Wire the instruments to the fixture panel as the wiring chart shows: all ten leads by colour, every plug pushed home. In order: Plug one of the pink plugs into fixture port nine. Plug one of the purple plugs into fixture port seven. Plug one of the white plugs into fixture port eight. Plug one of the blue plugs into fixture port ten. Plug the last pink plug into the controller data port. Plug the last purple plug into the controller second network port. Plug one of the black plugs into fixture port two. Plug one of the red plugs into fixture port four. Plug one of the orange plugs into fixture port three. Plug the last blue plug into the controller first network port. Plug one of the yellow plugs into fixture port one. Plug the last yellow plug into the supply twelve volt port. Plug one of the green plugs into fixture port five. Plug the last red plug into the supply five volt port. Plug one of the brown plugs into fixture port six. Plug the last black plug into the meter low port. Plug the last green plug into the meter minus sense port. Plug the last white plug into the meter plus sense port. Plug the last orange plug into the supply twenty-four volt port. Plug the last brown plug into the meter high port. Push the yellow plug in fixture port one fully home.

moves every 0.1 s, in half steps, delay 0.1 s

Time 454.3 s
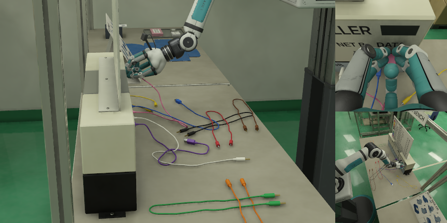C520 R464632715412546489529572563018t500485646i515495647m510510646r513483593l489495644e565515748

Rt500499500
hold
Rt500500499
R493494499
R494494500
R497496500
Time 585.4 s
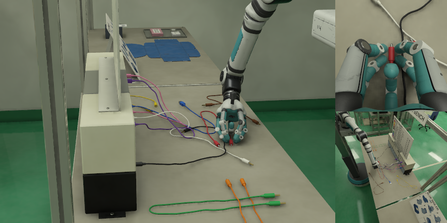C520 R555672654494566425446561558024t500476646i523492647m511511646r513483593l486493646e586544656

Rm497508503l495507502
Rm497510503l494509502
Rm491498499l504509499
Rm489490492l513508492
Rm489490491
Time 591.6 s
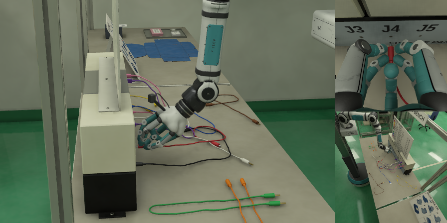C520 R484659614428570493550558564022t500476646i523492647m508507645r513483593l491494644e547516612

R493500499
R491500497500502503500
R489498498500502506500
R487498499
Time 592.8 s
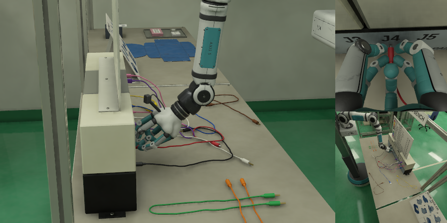C520 R480659613426567494550560563022t500476646i523492647m508508645r513483593l490495645e546518610

R496496499
R493496499500500503500
R492496500500500506500
R490496499
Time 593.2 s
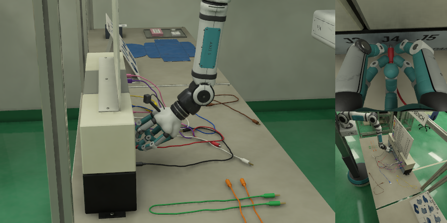C520 R479659613426567494549560563022t500476646i523492647m507509645r513483593l489496645e546518610

hold
hold
hold
Rm504506500l493498500
hold
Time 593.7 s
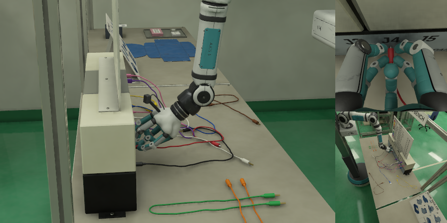C520 R479659613425566494549561563023t500476646i523492647m507510645r513483593l488496644e546518610

Rm504506500l493497500
Rm504506500l493497500
R501498501m503504500
Rm502502500l497499500
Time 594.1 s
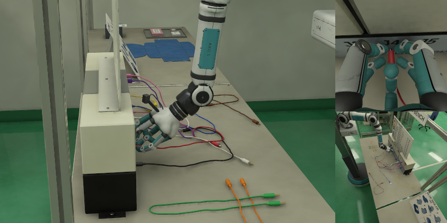C520 R478659613425566494548561563027t500477646i523492647m512517645r513483593l481493644e546518610

Rl499500500
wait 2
Rt500498501l501500500
hold
R506500500
R510500501499498501500
R514502502499496501500t500499500
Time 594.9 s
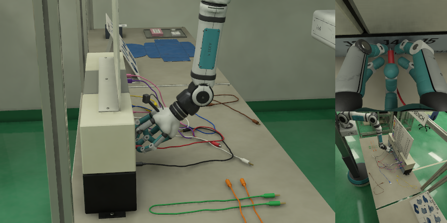C520 R478659613425566494548561563029t500476646i523492647m513518645r513483593l480493644e546518610

R519504504500496503500m500499501l500500501
R517504505501496501500m499499501l501501502
R513500504500496500500m499499501
R507498501
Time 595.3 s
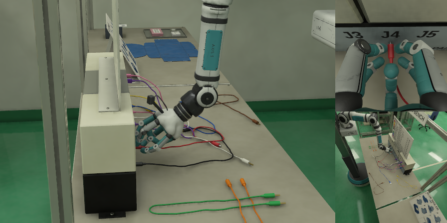C520 R481660614424565492545561565029t500475646i523492647m513517646r513483593l480493646e547519613

Rl501500501
hold
hold
Rm495493499l509503498
Rl510503497
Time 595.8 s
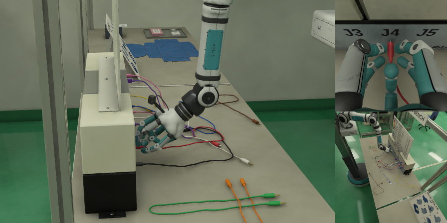C520 R482660614424565491545562565028t500475646i523492647m511515646r513483593l482494647e547519613

Rm494492498l510503497
Rm494491496l510503496
Rm493491495l510504495
Rm493490494l511504494
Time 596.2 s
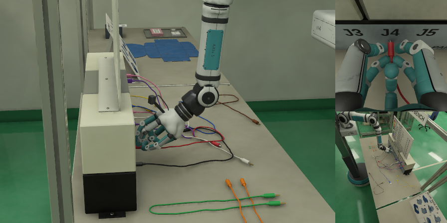C520 R482660614424565491545562565022t500475646i523492647m506508645r513483593l492497644e547519613

Rm492491493
hold
Rl509505494
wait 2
R499494499
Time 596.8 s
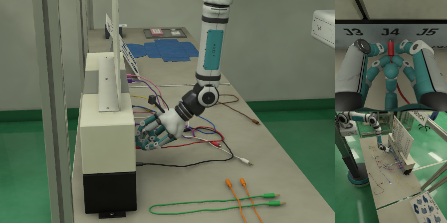C520 R482660614424565491545562565021t500475646i523492647m506507645r513483593l493496644e547519613

R496492496
R493490496
R490492496
R486492498
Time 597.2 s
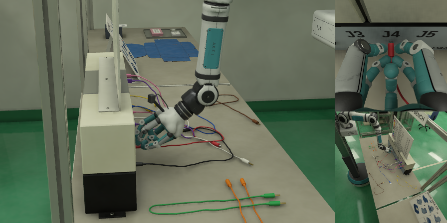C520 R481659613425565491545561565021t500475646i523492647m505508645r513483593l492498644e547518612

R486494498500500503500
R487494499
hold
hold
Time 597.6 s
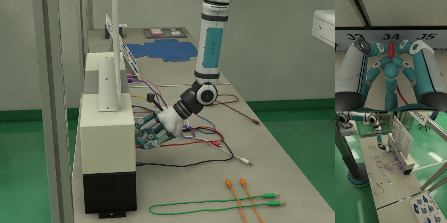C520 R481658613424565491545562564022t500475646i523492647m505509645r513483593l491500644e547518612

Rl511501494
R489498498
R486498498
R483496498l511500494
R481496496
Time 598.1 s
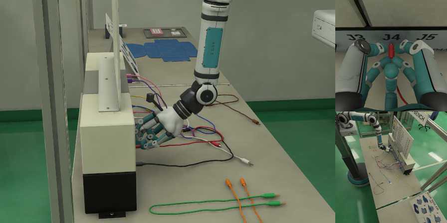C520 R480658613425565491545562564022t500475646i523492647m505509645r513483593l491500644e547518612

R479496497
hold
hold
R493500499
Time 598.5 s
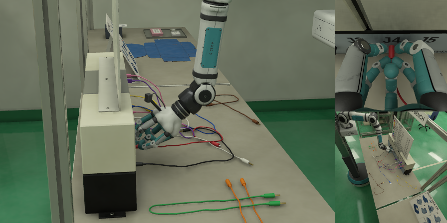C520 R479658613425565491545561564022t500475646i523492647m504509645r513483593l491499644e547518611

R497502500
R499502499
hold
hold
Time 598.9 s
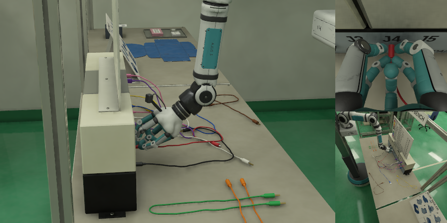C520 R480659613424565491545562565021t500475646i523492647m505508644r513483593l492498644e547519612

hold
Rm504506500l493498500
hold
R496498499
Rm505505500l493497500
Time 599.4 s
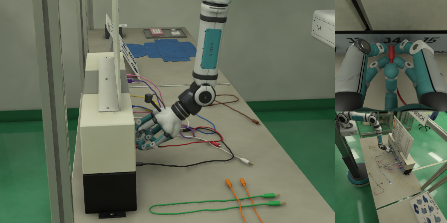C520 R479659613424564491545562565025t500475646i523492647m508513644r513483593l487496644e547519611

Rm505505500l493497500
Rm504505500l495498501
Rm502502502l497499502
Rm500500502l499500502
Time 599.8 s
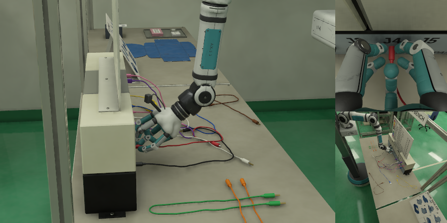C520 R479659613424564491545562565029t500475646i523492647m513518645r513483593l480493645e547519611

Rm499499502l500500502
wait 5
R503498500
hold
hold
hold
R507492501
R511486502
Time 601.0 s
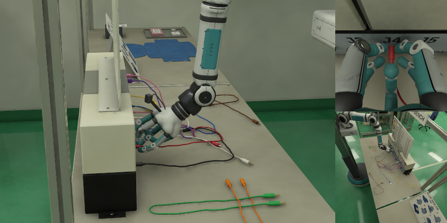C520 R479658613424564491545562565029t500475646i523492647m512517646r513483593l480493647e547518612

R523476502
R534470502500498497500
R547466503500492497500
R559468501501482499500
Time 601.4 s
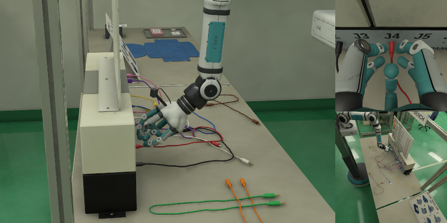C520 R486653613425565489544561566029t500475646i523492647m512517646r513483593l480493647e549511614

R566476499500468500500
R568486495499458499500
R565494492499448499500
R563498488500442500500
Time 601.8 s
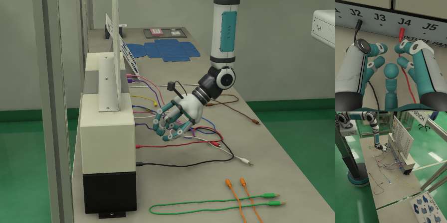C520 R500649612432566468523561576029t500475646i523492647m512517646r513483593l480493647e555507625

R562500486500438500500
R563500485499438499500
R562500486499438499500
R559500486499438499500
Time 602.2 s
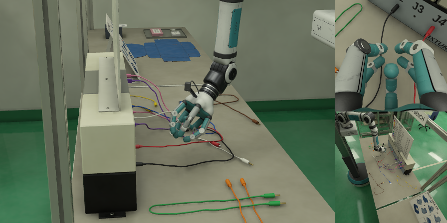C520 R514649608452566442487561579029t500475646i523492647m512517646r513483593l480493647e560508633

R555500485499438499500
R553500484500438500500
R552500483500438500500
R549500480501438499500
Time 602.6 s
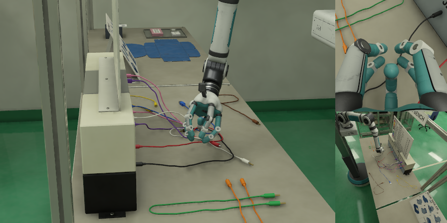C520 R525649605478566428458561567029t500475646i523492647m512517646r513483593l480493647e561510634

R546500480501438499500
R543500480500438500500
R542500479499438499500
R537500477501438499500
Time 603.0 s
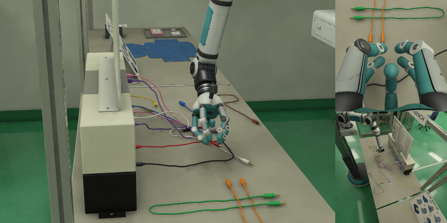C520 R537649600517565426430561538029t500475646i523492647m512517646r513483593l480493647e556513628

R534500475501438499500
R533500473500440500500
R532500475500440500500
R529498475500438500500
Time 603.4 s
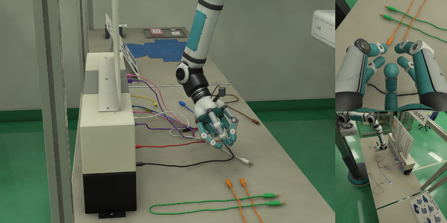C520 R544650596544566439421560508029t500475646i523492647m512517646r513483593l480493647e551514620

R524498474500438500500
R522500474501440499500
R520500472501440499500
R519498471500440500500
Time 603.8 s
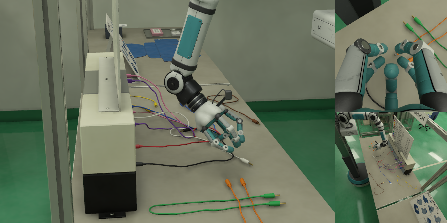C520 R550650591567566465426561472029t500475646i523492647m512517646r513483593l480493647e546514606

R516498471500440500500
R513498471500440500500
R510500471500440500500
R507500471500440500500
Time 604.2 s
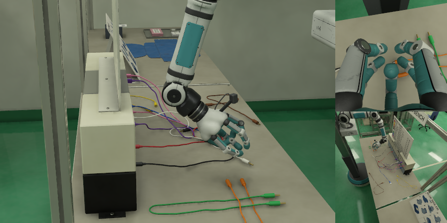C520 R553650585575566503449561439029t500475646i523492647m512517646r513483593l480493647e542513583

R506498470500442500500
R506498470500442500500
R505500472500440500500
R502500472500440500500
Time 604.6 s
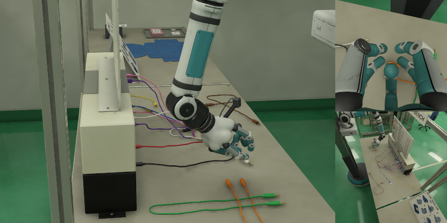C520 R553650580567565535481561423029t500475646i523492647m512517646r513483593l480493647e544512564

R499498472500440500500
R498498473500440500500
R498498473499440501500
R496498472499440501500
